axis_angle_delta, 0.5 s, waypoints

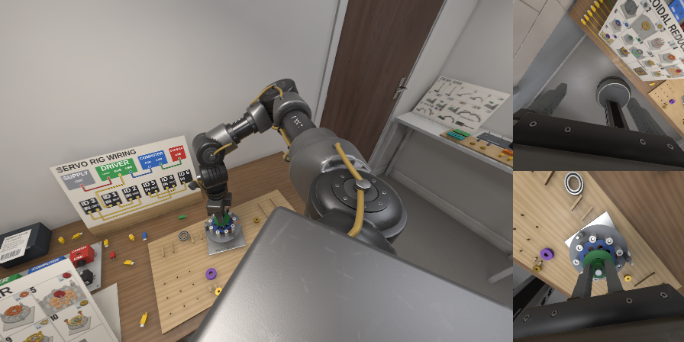R 423 -391 139, 0 0 -100, 44 -90 0, 23. L 522 359 445, 0 0 -100, 0 -100 0, 110. Base. Head -60 42. Camera 92 -73 754, 37 -64 -67, -87 -50 0

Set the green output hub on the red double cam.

right position: 0.0 0.0 -1.1; rotation: -0.54 -0.49 -0.68 0.1; gripper: 1.8
left position: 0.0 0.1 0.0
base: 0.0 0.0 0.0
